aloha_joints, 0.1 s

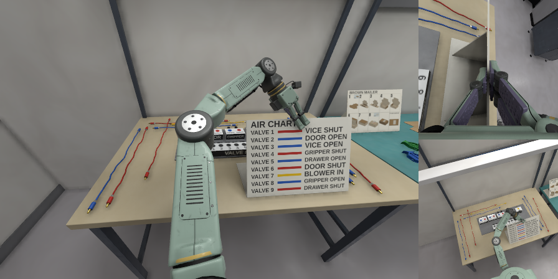R joints -14 110 84 56 33 88 23, 748 -335 249, -33 -65 -69, -87 -9 49, 3. Torso joints 618. Base. Camera 244 3 515, 82 2 -57, 3 -100 0
[-0.242, 1.916, 1.462, 0.985, 0.575, 1.529, 0.398, 0.02, 0.618, 0.000, 0.000, 0.000]

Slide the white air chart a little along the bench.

[-0.247, 1.911, 1.459, 0.993, 0.573, 1.522, 0.401, 0.14, 0.618, 0.000, 0.000, 0.000]
